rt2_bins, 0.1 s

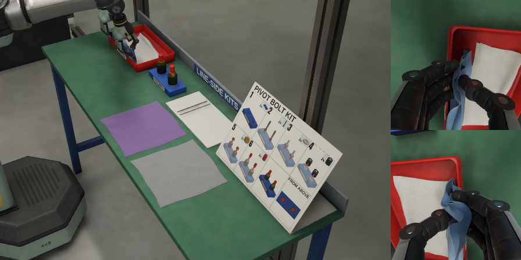R 588 -104 76, 18 0 -98, -98 3 -18, 0, tips 0 -8 143, 23 4 144, 0 9 148, -23 2 144. L 594 74 74, 17 0 -99, 99 -1 17, 2, tips 0 12 144, 23 -5 145, 0 -8 147, -23 -2 145. Base. Camera -166 -1887 1224, 40 65 -64, 85 -52 0

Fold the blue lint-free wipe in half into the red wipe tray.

0 121 128 130 128 128 128 255 128 128 128 128 128 128 128 128 128 128 128 128 121 128 130 128 128 128 255 128 128 128 128 128 128 128 128 128 128 128 128 128 128 128
